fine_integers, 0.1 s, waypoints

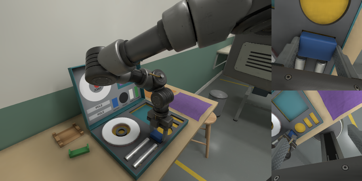R 456 36 460, 0 0 -100, 0 -100 0, 110. L 287 260 51, 0 0 -100, -93 -36 0, 61. Base. Camera -101 573 546, 80 -39 -47, -43 -90 2
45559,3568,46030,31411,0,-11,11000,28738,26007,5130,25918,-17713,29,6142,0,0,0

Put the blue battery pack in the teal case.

45576,3580,46020,31412,1,-5,11000,28655,25998,4354,25807,-17900,-32,5555,-1,1,0
